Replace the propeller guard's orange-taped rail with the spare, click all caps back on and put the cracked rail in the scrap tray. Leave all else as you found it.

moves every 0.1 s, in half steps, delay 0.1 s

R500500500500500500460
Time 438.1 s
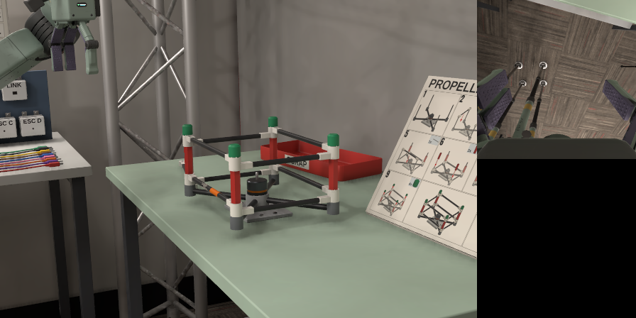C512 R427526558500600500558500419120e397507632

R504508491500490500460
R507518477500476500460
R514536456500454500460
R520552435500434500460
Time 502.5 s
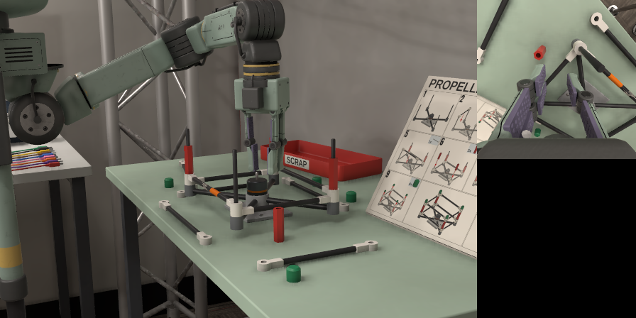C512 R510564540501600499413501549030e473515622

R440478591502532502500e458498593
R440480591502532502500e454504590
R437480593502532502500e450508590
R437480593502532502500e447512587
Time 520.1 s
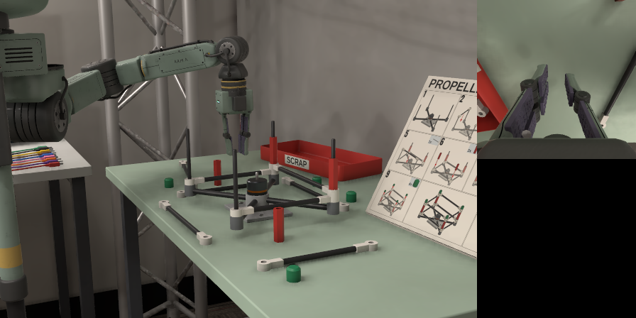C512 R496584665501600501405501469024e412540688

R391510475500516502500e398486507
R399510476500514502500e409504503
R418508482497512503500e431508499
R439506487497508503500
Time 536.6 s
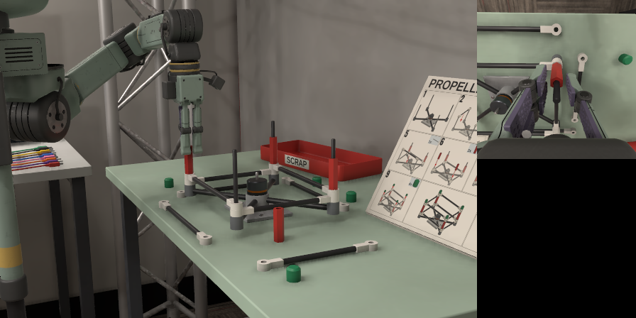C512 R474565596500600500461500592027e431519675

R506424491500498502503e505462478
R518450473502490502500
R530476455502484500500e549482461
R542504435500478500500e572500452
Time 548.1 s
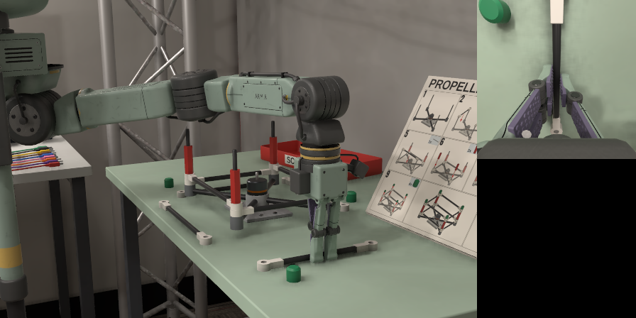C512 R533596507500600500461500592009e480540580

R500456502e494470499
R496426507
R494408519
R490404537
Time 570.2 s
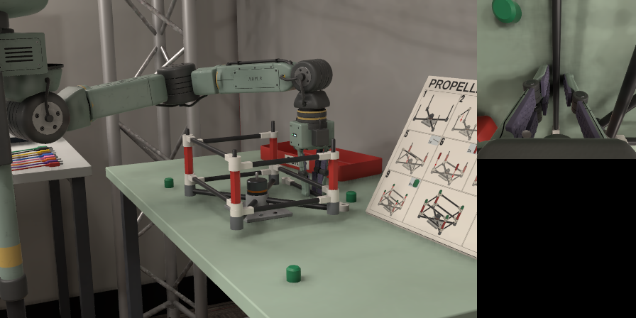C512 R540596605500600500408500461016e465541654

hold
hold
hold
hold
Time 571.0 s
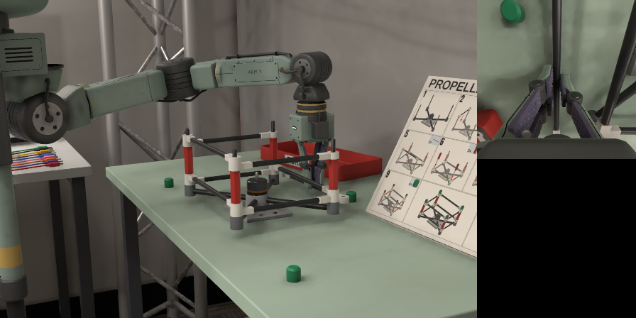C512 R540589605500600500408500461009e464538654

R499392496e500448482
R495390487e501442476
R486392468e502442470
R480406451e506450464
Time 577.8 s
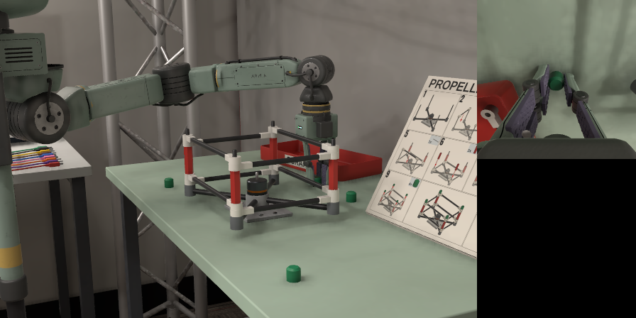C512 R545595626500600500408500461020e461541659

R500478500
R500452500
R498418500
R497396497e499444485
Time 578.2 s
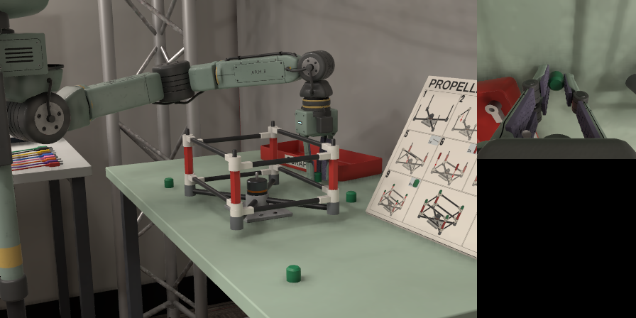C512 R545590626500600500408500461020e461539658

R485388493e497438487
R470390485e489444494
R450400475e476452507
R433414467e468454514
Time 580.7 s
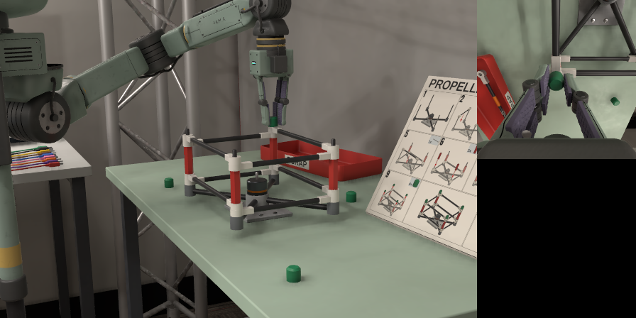C512 R519557615500600500408500461020e449522665

R500498500
R500496500
hold
hold
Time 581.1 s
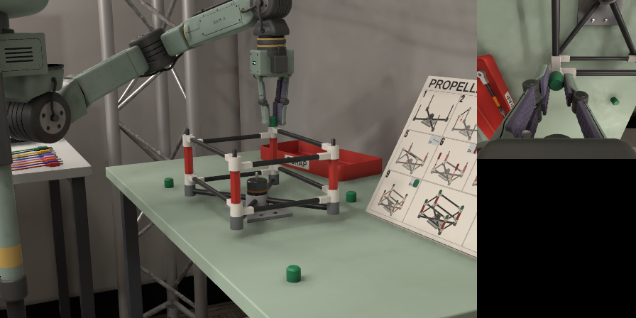C512 R519557615500600500408500461020e449522665

R500496500500500498512
hold
hold
hold
hold
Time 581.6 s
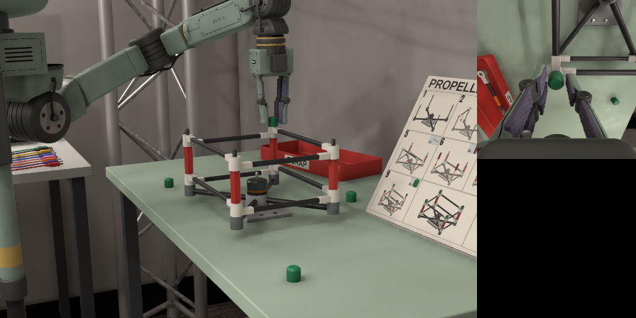C512 R519557615500600500408500461030e448521665

hold
R500490500
R500470500
R494456501500500500504
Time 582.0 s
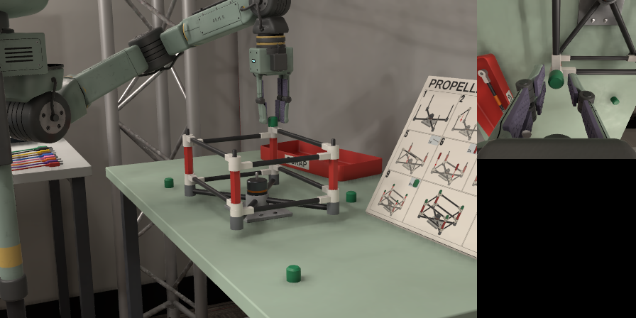C512 R520555615500600500408500461032e448521665

R485456505
R467472509e477484511
R446496515e459494530
R422516522e441508547
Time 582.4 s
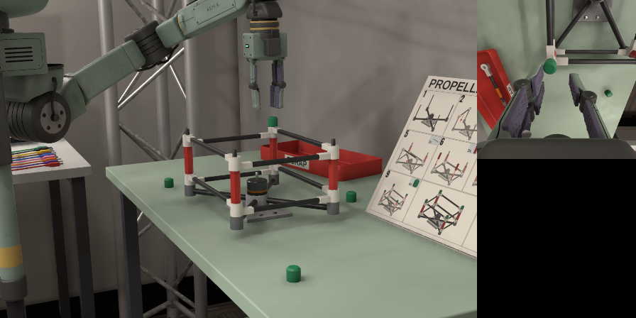C512 R515548617501600500408501461036e446518665

R406526529e427518556
R393530530e416522558
R387532531e397508554
R387532531e386496543
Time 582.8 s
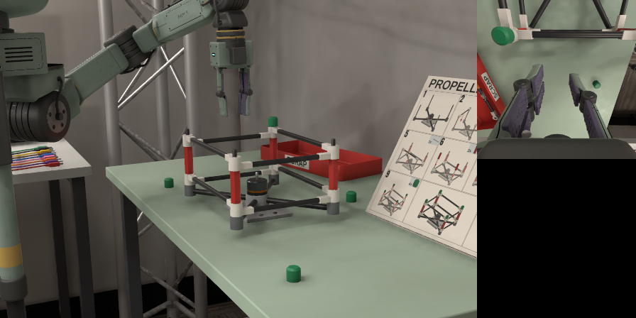C512 R495553622501600500408501461036e431520676

R389532531e388506537
R389530531e394526535
R393530530e387514523
R406530527e389502511
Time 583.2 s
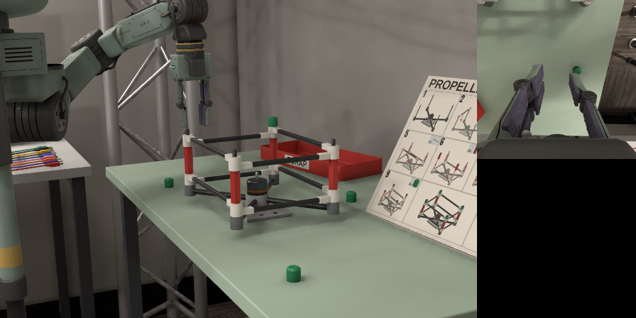C512 R472560629501600500408501461036e408522684

R426528519e413504504
R452540512e445522507
R474556509e470530508
R489574504e488538510
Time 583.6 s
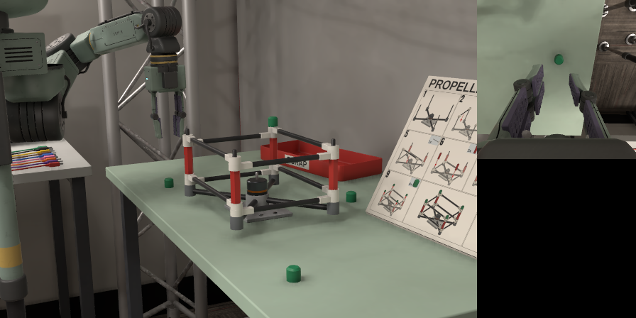C512 R459567632501600500408501461036e390525686

R496584499500500502500e498540510
R500580500e500536508
R500558500
R500532500
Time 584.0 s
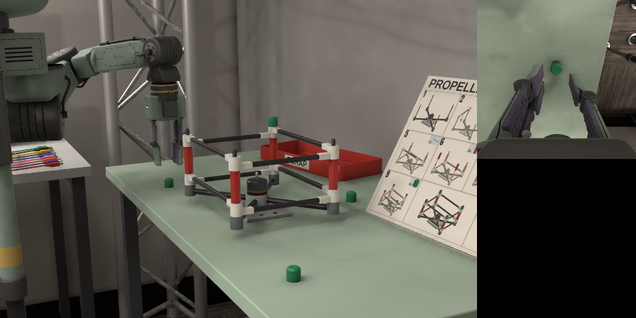C512 R458583633500600500408500461036e388533688

R500514500
hold
hold
hold
R500518500
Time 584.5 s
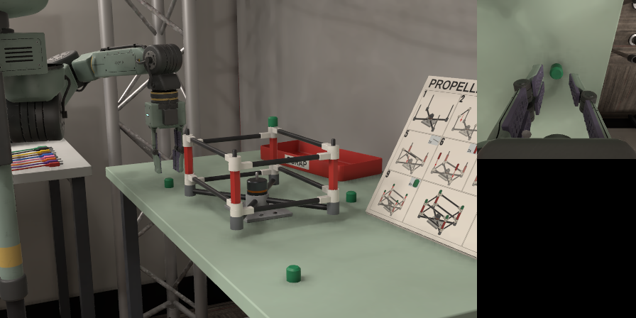C512 R458586632500600500408500461036e388535689

R500536500
R498542500
R498534500500500500464
R500522500
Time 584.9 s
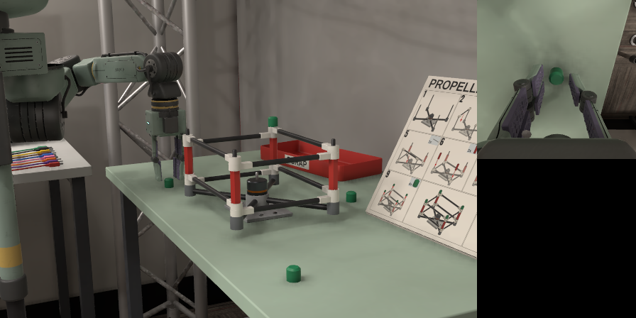C512 R458592632500600500408500461036e388538689

hold
R500502500
hold
hold
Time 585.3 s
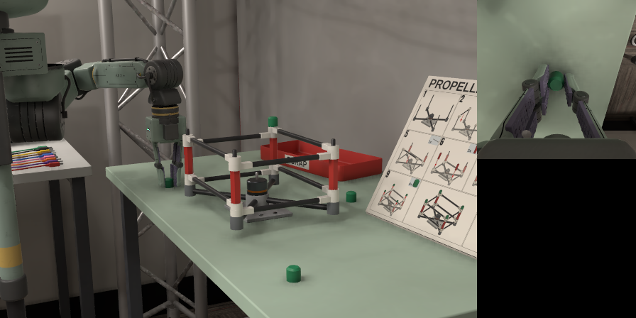C512 R458595632500600500408500461021e388539690

R500480500
R501456496e501470496
R507426487
R512410474
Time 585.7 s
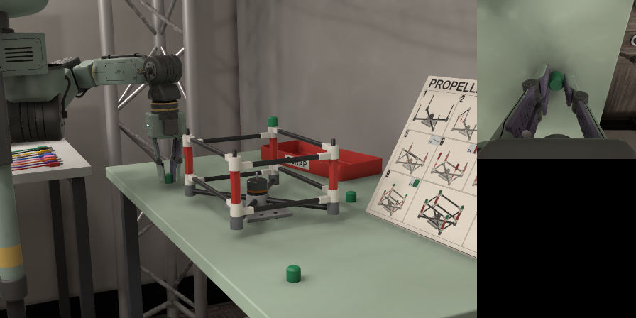C512 R458591632500600500408500461020e388537689

R519404457e550438486
R524410444e563434481
R530420429e575430473
R533428421e581434466
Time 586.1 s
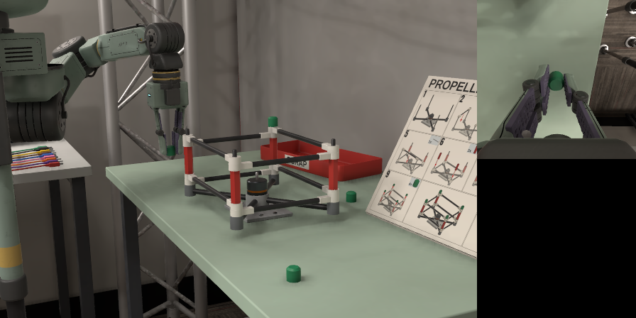C512 R461572624500600500408500461020e397524686

R536432416e583432458
R534434415e590456460
R533440423e592476462
R529446431e578478459
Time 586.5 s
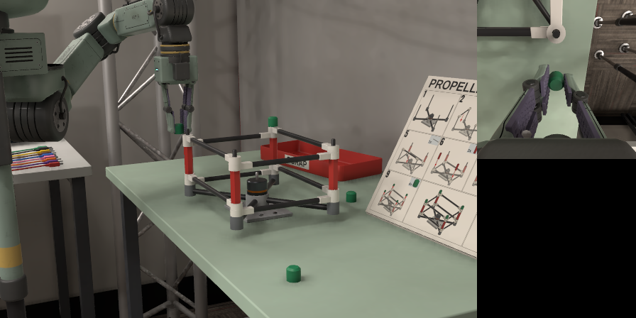C512 R468557607500600501408500461020e415511678

R525458442e567486463
R517472457e559504474
R511498476e539514490
R506516489
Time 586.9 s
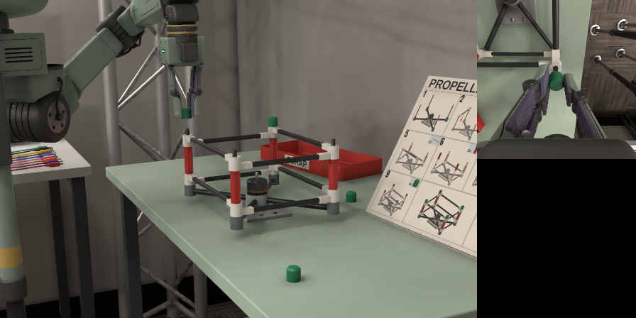C512 R473548595500600500408500461020e430509671

R501516496
hold
hold
hold
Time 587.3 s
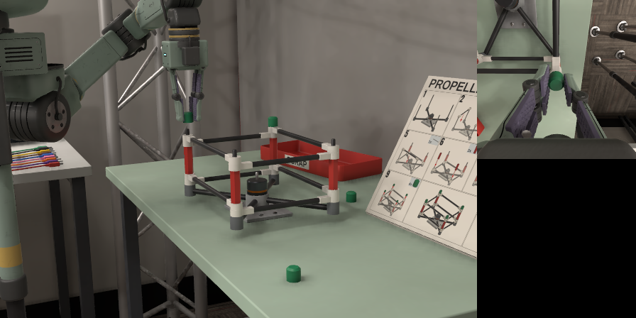C512 R474550594500600500408500461020e432511671

R498508508
R495514513
R496520511
R499524506
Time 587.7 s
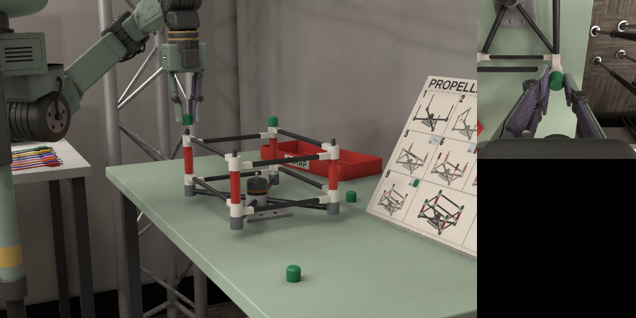C512 R474552595500600500408500461020e431512672

R500526502
R500524502
R500520500
R500514500
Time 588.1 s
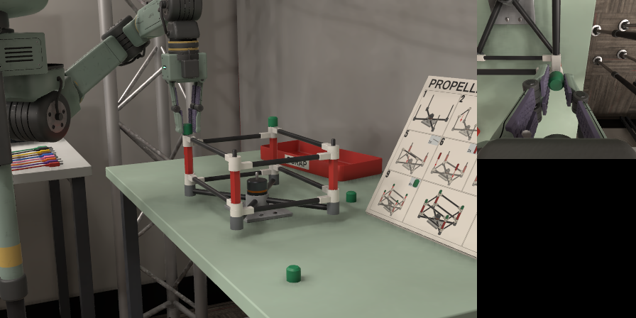C512 R473557596500600500408500461020e431515673

R500512500
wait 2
R500506500
R500498500
hold
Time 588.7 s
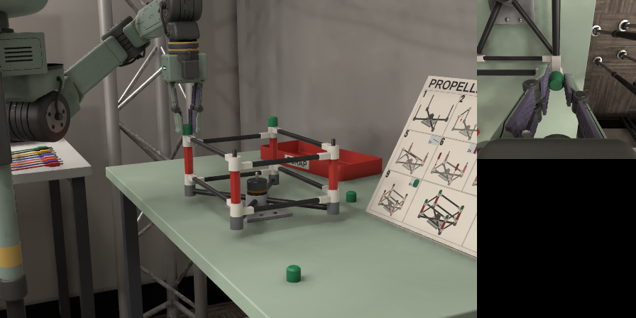C512 R473557596500600500408500461020e431515674

R500496500
hold
hold
R500496500500500498512
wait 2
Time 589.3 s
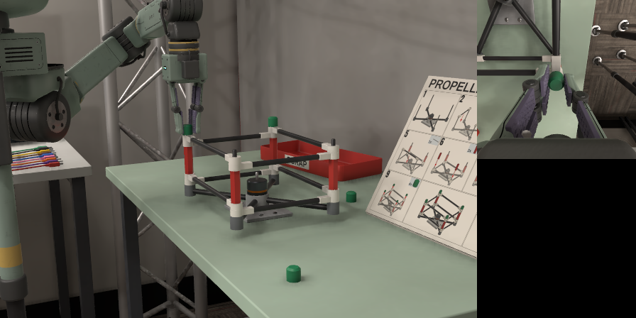C512 R473557596500600500408500461021e431515674

hold
R500490500
R500472500e495484493
R508460500500500500504e499478487
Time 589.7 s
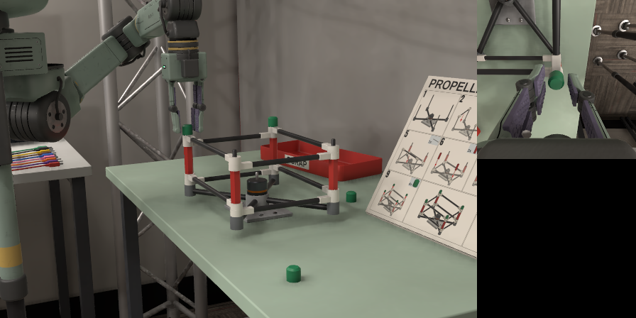C512 R473556596500600500408500461032e431515673

R523462499
R547476498
R572494497
R593508495
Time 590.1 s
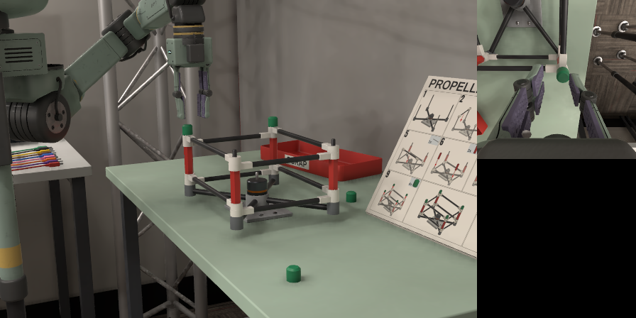C512 R478549596500600500408500461036e433511670

R608512494e559502462
R614514494e561502456
R618514493e561506452
R618514493e562512448
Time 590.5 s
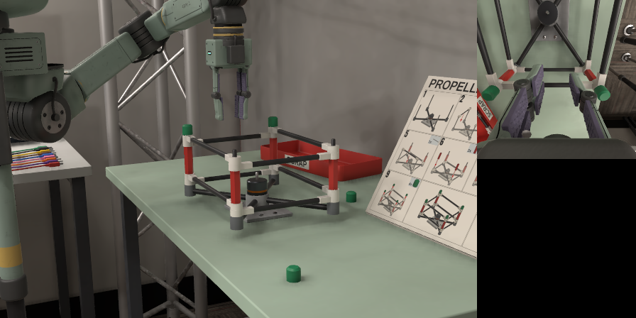C512 R500551595499600500408499461036e445512663

R620514493e564514442
R620514493e565516436
R620514495e562518431
R622514493e562518421
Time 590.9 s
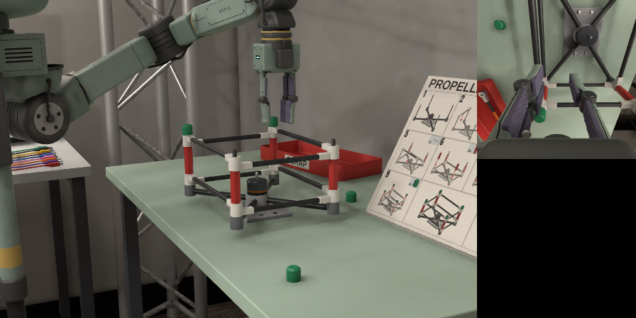C512 R524553593499600500408499461036e458515651

R618514493e560518411
R610514493e555518405
R595512496
R572518497
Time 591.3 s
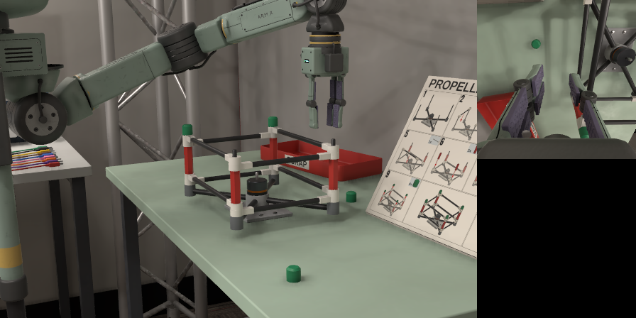C512 R548556592499600499408498461036e471519632

R550532496
R529556498
R515580499
R504594501e503538535
